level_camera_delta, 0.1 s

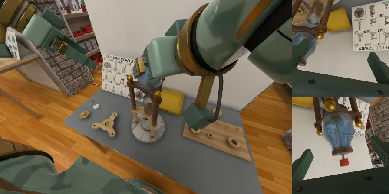R 35 127 218, -24 64 73, -95 0 -31, 110. L -187 132 302, 50 79 36, -59 0 81, 110. Base. Head 22 46. Camera 1349, 0 72 69, 100 0 0

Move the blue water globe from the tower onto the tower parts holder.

R500512508 L500500500 B500500500
